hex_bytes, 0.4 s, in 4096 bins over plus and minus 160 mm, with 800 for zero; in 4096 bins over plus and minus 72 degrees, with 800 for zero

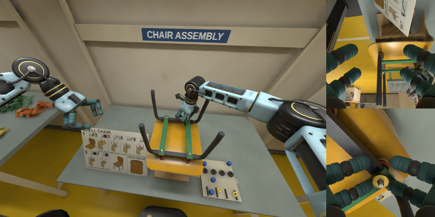R 126 472 408, -4 100 5, 73 0 68, 21, tips 19 -19 109, 19 19 109, -19 18 109, -19 -18 109. L -276 338 274, 44 89 -11, 24 0 97, 54, tips 19 35 117, 19 -35 118, -19 -35 118, -19 35 118. Base. Camera 1505, 0 70 72, 100 0 0

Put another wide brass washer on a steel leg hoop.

7F37AC6A3800800800CF880080080080080080080080080080080080080080080080080080084F800800800800800800800800800800800800800800800
